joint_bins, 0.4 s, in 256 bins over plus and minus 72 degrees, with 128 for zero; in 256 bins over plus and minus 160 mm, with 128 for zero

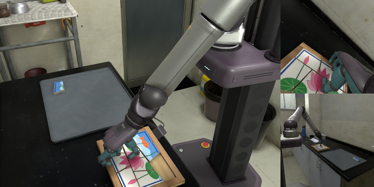R joints -62 60 -34 106 -27 -10 71, 500 249 22, -2 -3 -100, 99 11 -3, 33, tips 15 14 109, 15 80 110, 6 44 71, -10 42 61, -21 40 56. Torso joints 680. Base. Camera 577 775 623, -22 -80 -56, -96 27 -1

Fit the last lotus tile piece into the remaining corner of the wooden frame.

128 128 128 128 128 128 128 89 128 128 128 128 128 128 128 128 130 128 128 131 128 127 130 128 128 128 128
